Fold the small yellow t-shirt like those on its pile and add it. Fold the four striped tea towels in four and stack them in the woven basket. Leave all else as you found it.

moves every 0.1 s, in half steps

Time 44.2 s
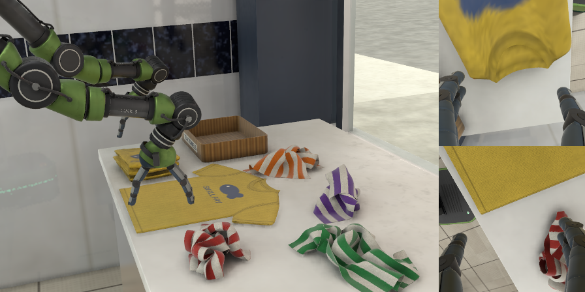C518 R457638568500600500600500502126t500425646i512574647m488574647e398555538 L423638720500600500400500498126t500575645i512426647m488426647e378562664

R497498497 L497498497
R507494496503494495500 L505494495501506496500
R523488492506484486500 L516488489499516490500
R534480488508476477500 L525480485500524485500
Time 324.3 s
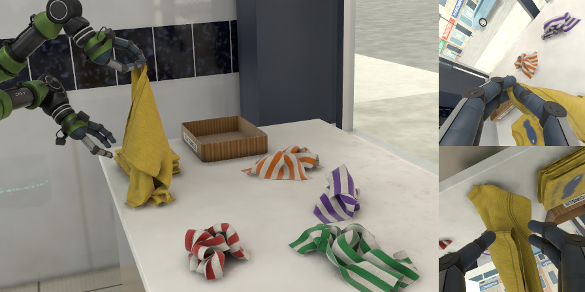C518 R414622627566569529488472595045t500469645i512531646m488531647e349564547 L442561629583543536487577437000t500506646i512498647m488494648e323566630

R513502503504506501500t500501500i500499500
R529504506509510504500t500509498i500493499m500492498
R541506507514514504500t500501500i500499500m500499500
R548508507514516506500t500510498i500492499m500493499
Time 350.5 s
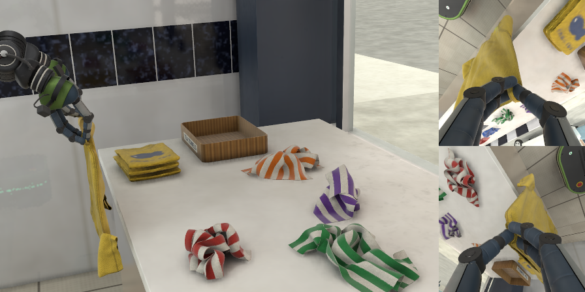C518 R416593557533592520407529520000t500495646i512504647m488506647e309566505 L396593620543590500553475581000t500506645i512499646m488494647e289571642

R498560501e498558501 L498562501e500558500
R498556501e498558501 L498558501e502558499
R498556499e498558501 L500556500e502558499
R498556499e498558501 L500556500e502558499
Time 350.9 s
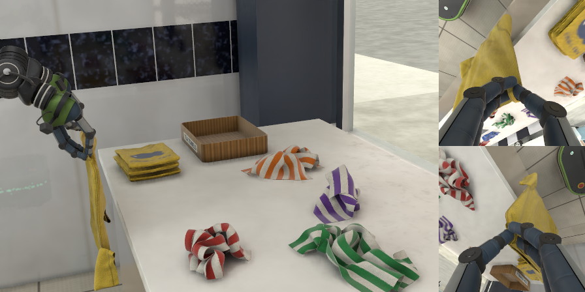C518 R416602557533592520407529520000t500495646i512504647m488506647e309575505 L396603620543590500553475581000t500506645i512499646m488494647e288580642

R499558498e498558501 L500556500e502558499
R500556500e501558502 L498556501e500558500
R500550500e501558502 L498550501e502558499
R498538501e503556503 L498538501e504554499
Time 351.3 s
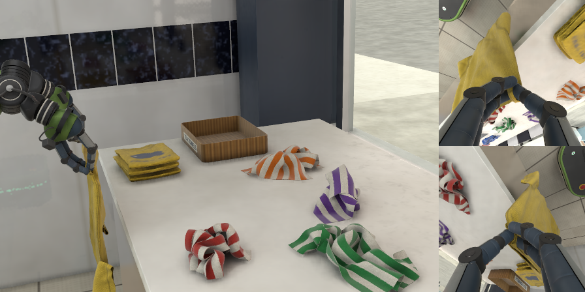C518 R416611557533592520407529520000t500495646i512504647m488506647e309584505 L396611620543590500553475581000t500506645i512499646m488494647e289589642

R498522501
hold
hold
hold
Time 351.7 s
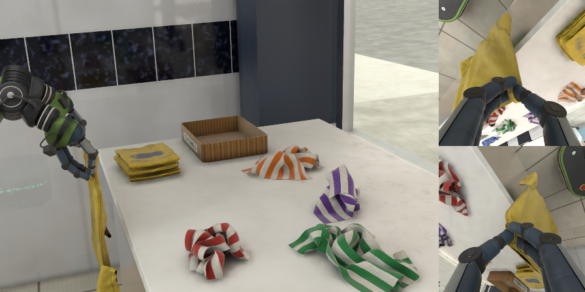C518 R416614557533592520407529520000t500495646i512504647m488506647e310588505 L396614620543590500553475581000t500506645i512499646m488494647e289594641

hold
hold
hold
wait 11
B501500500
